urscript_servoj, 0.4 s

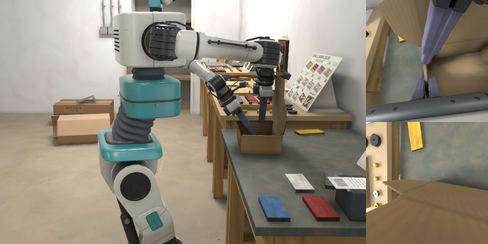R joints 83 6 -96 70 -92 64 -96, 527 82 868, 11 29 -95, -32 -89 -31, 0. L joints 69 41 -102 114 -154 59 -105, 501 98 810, 58 -21 -79, -34 -94 0, 8. Torso joints 369. Base. Camera -198 -1328 1225, 26 94 -23, 96 -26 0
servoj([1.4567, 0.0995, -1.6705, 1.2215, -1.6086, 1.1192, -1.6692]) # right
rq_move(255) # right
servoj([1.2112, 0.7118, -1.7805, 1.9940, -2.6798, 1.0241, -1.8323]) # left
rq_move(238) # left
set_torso([0.369])
set_base([0.000, 0.000, 0.0000])

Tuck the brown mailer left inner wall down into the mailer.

servoj([1.4200, 0.0759, -1.6923, 1.1744, -1.6214, 1.0999, -1.6878]) # right
servoj([1.2786, 0.6667, -1.7796, 1.9270, -2.4392, 1.0435, -1.9527]) # left
rq_move(246) # left
set_torso([0.367])
set_base([0.000, 0.000, 0.0002])
